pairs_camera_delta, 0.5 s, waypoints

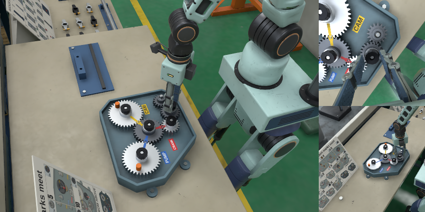R 39 -15 979, -7 65 76, 43 -67 61, 40. Base. Camera 828, 7 -65 -75

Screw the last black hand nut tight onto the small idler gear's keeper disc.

position x=+0 y=+0 z=+0 rotation rx=+0.2 ry=-1.8 rz=-2.1 grip=-22
